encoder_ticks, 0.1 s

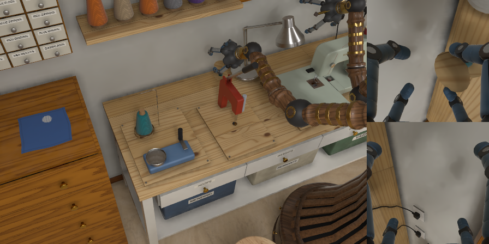R joints 28 4 28 140 3 -91 36, 424 -703 329, 50 -61 -61, -21 -77 60, 195, tips 0 -110 179, 109 0 179, 0 109 179, -109 0 179. L joints -23 46 -36 55 5 -47 71, 837 -356 166, 64 -42 -64, -77 -34 -54, 97, tips 0 63 179, 54 0 177, 0 -54 177, -63 -3 179. Torso joints 448. Camera 456 1103 1358, 25 -61 -75, -93 -37 0
2364,2088,2370,3637,2084,1018,2463,195,0,-110,179,109,0,179,0,109,179,-109,0,179,1781,2566,1641,2677,2104,1508,2858,97,0,63,179,54,0,177,0,-54,177,-63,-3,179,448

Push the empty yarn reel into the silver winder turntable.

2364,2089,2370,3637,2084,1018,2462,195,0,-110,179,109,0,179,0,109,179,-109,0,179,1814,2539,1628,2812,2096,1410,2854,82,0,56,178,53,0,177,0,-53,177,-53,4,177,448
